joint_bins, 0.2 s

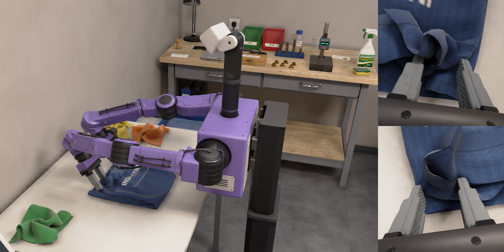R joints 87 -3 68 25 -6 -138 81, 555 -94 183, -53 -4 -85, 1 100 -5, 44. L joints 92 4 61 40 -5 -128 78, 540 97 183, -53 5 -85, 1 100 5, 44. Torso joints 686. Base. Camera -153 1323 1159, 23 -86 -46, -96 -27 2

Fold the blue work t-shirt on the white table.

136 137 126 146 111 151 118 130 134 132 128 136 113 144 119 130 128 128 128 128
